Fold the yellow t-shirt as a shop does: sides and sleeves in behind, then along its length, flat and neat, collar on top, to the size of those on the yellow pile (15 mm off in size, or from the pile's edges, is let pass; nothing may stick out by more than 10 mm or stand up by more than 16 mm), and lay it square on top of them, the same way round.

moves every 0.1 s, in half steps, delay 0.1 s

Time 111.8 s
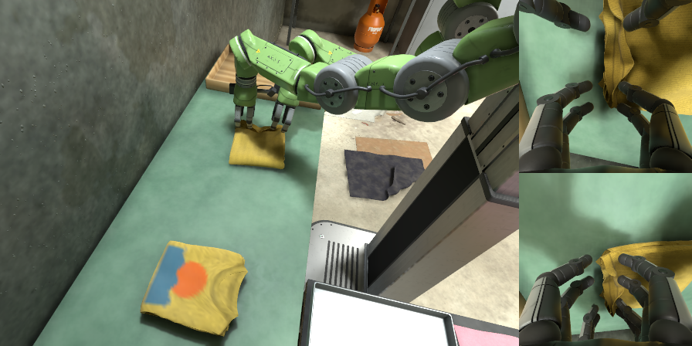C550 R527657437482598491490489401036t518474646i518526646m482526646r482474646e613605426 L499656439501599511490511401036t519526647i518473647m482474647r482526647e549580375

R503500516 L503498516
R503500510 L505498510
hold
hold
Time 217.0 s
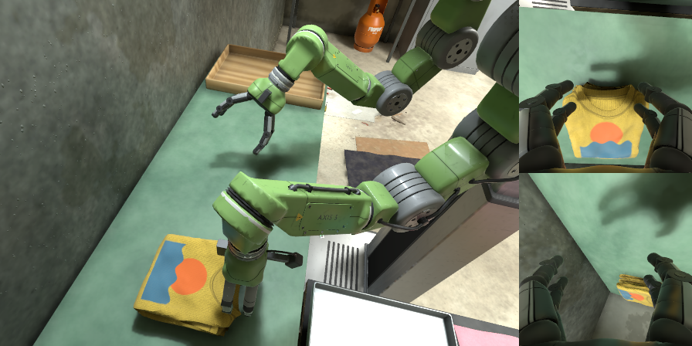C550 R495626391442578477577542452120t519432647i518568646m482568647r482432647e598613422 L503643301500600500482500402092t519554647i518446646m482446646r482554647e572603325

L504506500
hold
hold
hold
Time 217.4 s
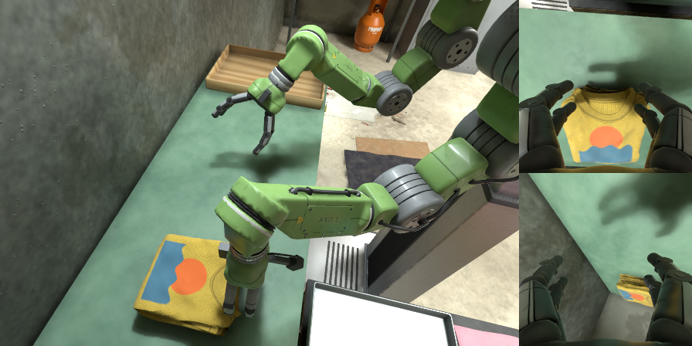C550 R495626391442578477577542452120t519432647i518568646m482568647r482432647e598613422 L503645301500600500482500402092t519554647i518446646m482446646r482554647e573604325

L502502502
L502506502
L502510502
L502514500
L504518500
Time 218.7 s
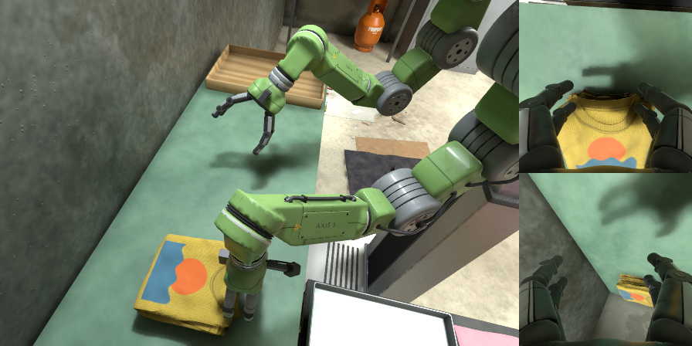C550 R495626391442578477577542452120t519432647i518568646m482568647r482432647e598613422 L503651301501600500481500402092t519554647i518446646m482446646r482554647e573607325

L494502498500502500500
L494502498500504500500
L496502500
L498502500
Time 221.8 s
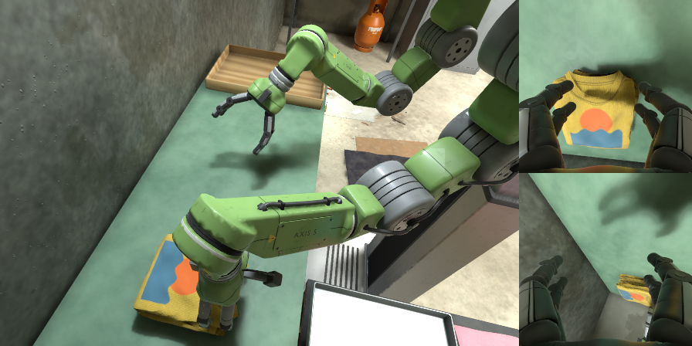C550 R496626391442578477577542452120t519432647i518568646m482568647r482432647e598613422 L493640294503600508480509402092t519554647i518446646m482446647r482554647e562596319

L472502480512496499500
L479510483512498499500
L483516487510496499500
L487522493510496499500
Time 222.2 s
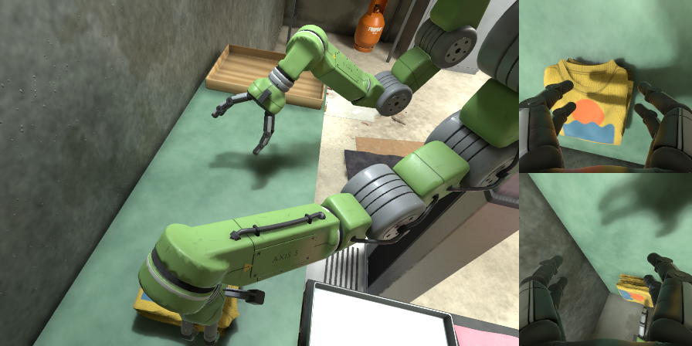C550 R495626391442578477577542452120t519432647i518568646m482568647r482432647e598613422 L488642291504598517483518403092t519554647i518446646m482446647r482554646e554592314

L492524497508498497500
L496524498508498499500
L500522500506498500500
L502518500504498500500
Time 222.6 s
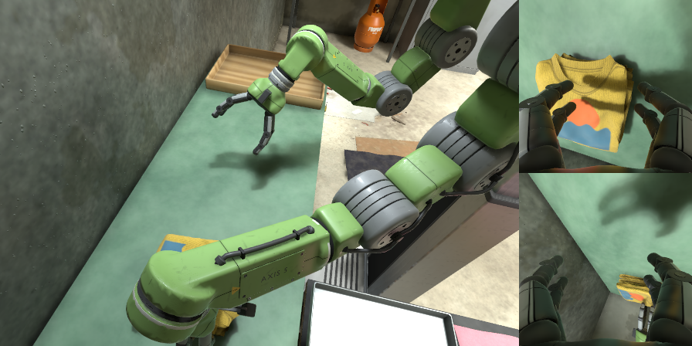C550 R495626391442578477577542452120t519432647i518568646m482568647r482432647e598613422 L486647290505597524485524404092t519554647i518446646m482446647r482554646e551593311

L502510502
L502504504
L502500506
L505498510
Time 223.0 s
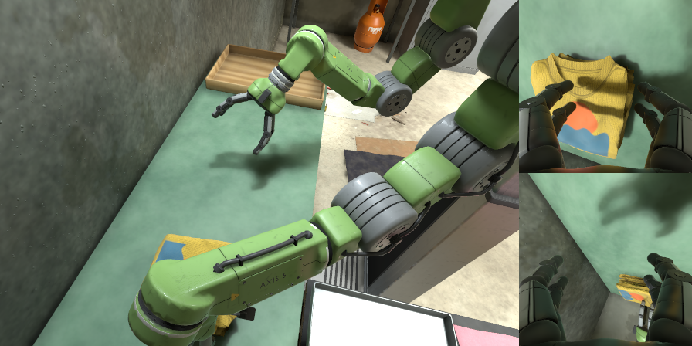C550 R495626391442578477577542452120t519432647i518568646m482568647r482432647e598613422 L486649290506597525486525404092t519554647i518446646m482446647r482554647e550594310

L505498512
L505498514
L505498516
L505498516
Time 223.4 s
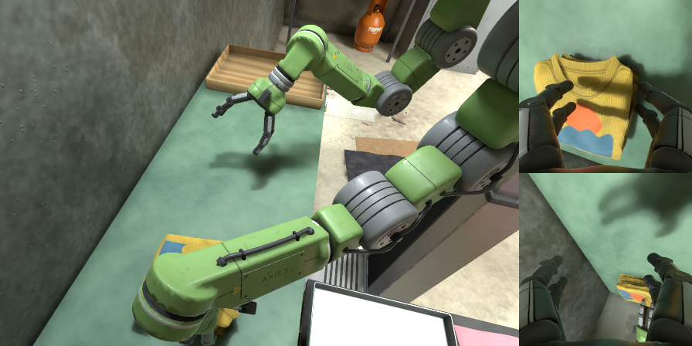C550 R495626391442578477577542452120t519432647i518568646m482568647r482432647e598613422 L486649292505597525486525404092t519554647i518446646m482446647r482554646e551594311

L505498514
L505498512
hold
L502500506502500500500r500499500
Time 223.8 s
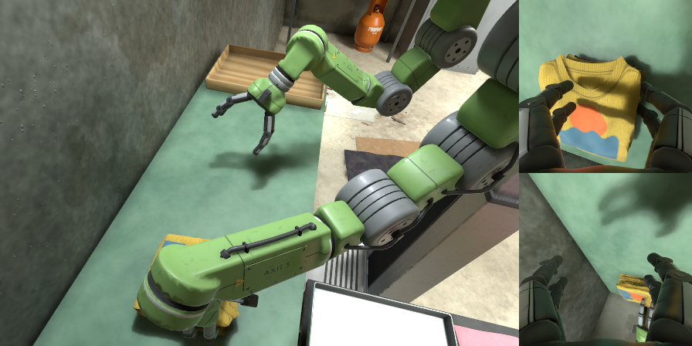C550 R495626391442578477577542452120t519432647i518568646m482568647r482432647e598613422 L487649294505597524486525404092t519554647i518446646m482446647r482555646e553594313

hold
L502498500
L502498496r500498500
L499496492r500498501
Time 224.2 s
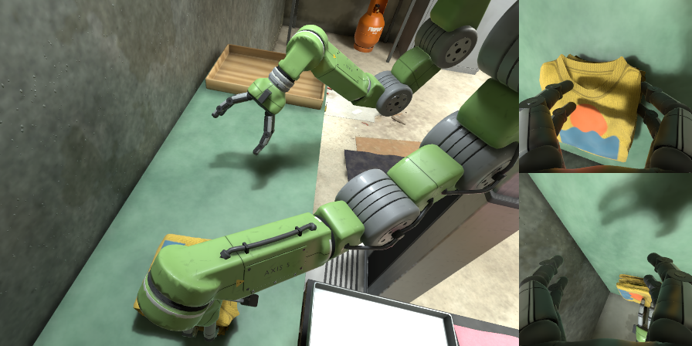C550 R495626391442578477577542452120t519432647i518568646m482568647r482432647e598613422 L487649294505597525486526404092t519554647i518446646m482446647r482555646e553594313

L499492488r500499500
L499486486
L499482486r500501500
L499476488r500501500
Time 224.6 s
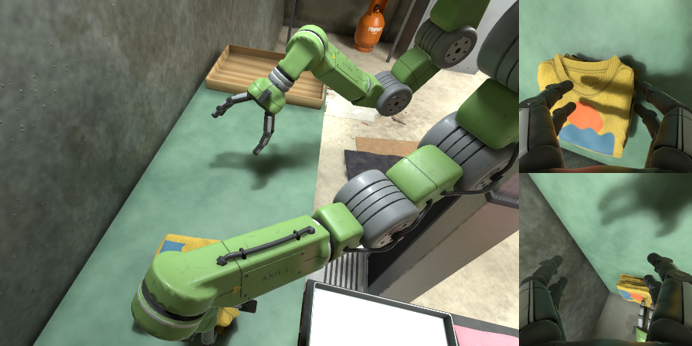C550 R495626391442578477577542452120t519432647i518568646m482568647r482432647e598613422 L486647292505597525486526405092t519554647i518446646m482446647r482553646e551593311

L499472492
L498470496
L500474500
L500478500
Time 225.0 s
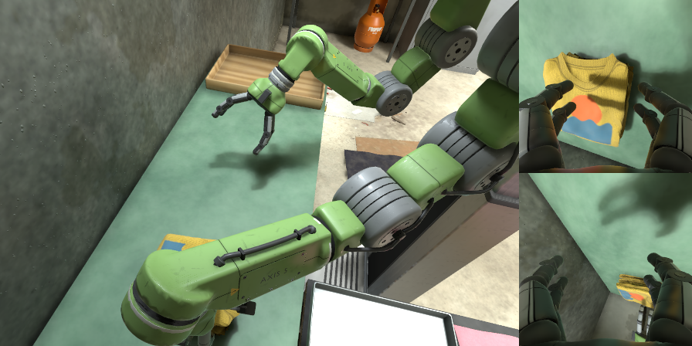C550 R495626391442578477577542452120t519432647i518568646m482568647r482432647e598613422 L485642290505597525486526404092t519554647i518446646m482446647r482554647e550590310

L502484500
hold
L502496502
hold
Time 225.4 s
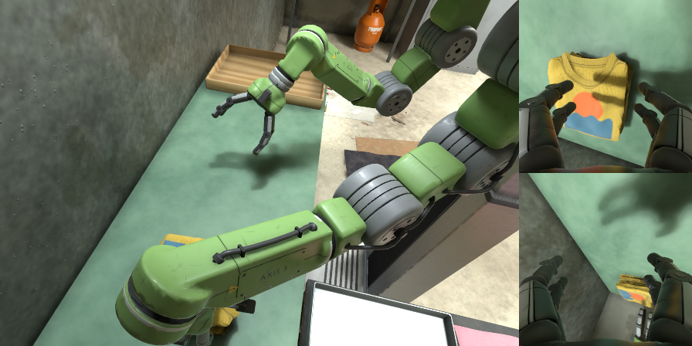C550 R495626391442578477577542452120t519432647i518568646m482568647r482432647e598613422 L485640290506597525486526404092t519554647i518446646m482446647r482554647e550588310

hold
L502496502t500502500i500497500m500497500r500503500
L502492502t500508500i500492500m500492500r500508500
L500486502t500512500i500487500m500487500r500513500
L498482502t500514501i500484500m500484500r500516500
L494476502
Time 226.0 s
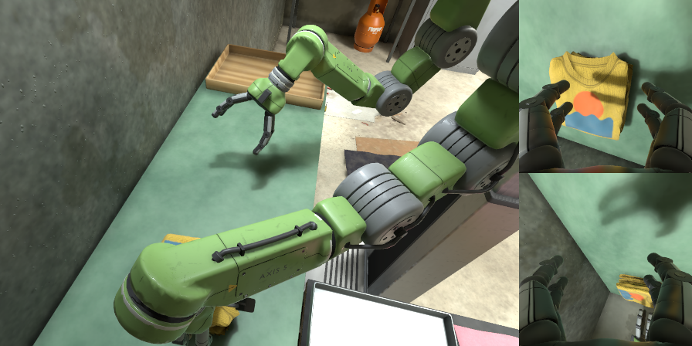C550 R495626391442578477577542452120t519432647i518568646m482568647r482432647e598613422 L485639290506597525486526404108t519562647i518438647m482438647r482562647e550588310

L494472502t500506500
L492466503t500504499
L492462503t500501499
L490458503
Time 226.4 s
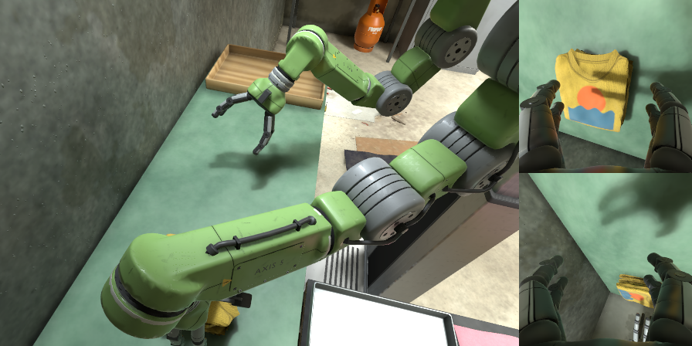C550 R495626391442578477577542452120t519432647i518568646m482568647r482432647e598613422 L483634290506597525486526404126t519573647i518427646m482427647r482573647e548584309

L492458503
L492460503
L490458503
L490460503
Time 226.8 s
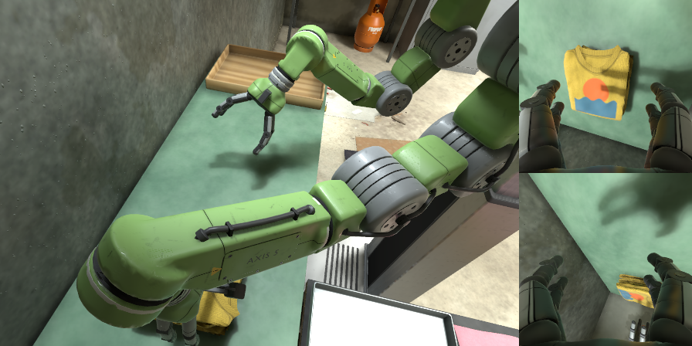C550 R495626391442578477577542452120t519432647i518568646m482568647r482432647e598613422 L481626291505597525486526404126t519573646i518427647m482427647r482573647e546578309

L492462503
L494466502
L494468502
L496472502
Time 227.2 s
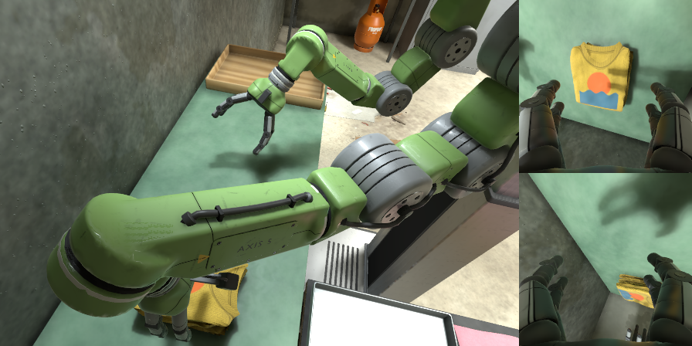C550 R495626391442578477577542452120t519432647i518568646m482568647r482432647e598613422 L479618291505597525486526404126t519573646i518427647m482427647r482573647e544572308

L496478502
L498484502
L500490502
hold
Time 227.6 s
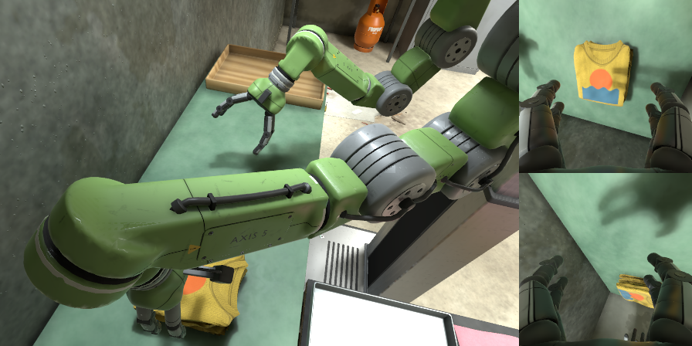C550 R495626391442578477577542452120t519432647i518568646m482568647r482432647e598613422 L478614291506597525486526404126t519573646i518427647m482427647r482573647e543568308

L502496502
hold
hold
hold
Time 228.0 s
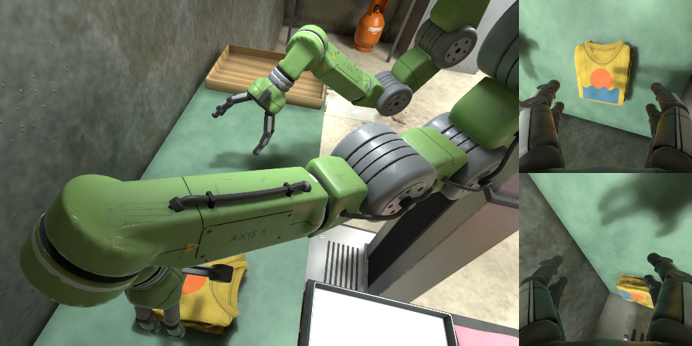C550 R495626391442578477577542452120t519432647i518568646m482568647r482432647e598613422 L477614291506597525486526404126t519573646i518427647m482427647r482573647e542568308

hold
hold
hold
hold
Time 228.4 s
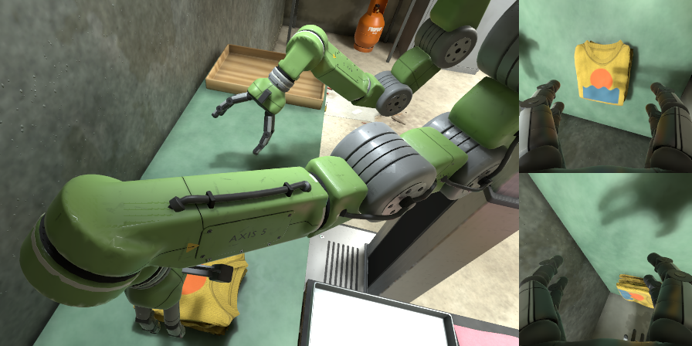C550 R495626391442578477577542452120t519432647i518568646m482568647r482432647e598613422 L477614291506597525486526404126t519573646i518427647m482427647r482573647e542568308

done
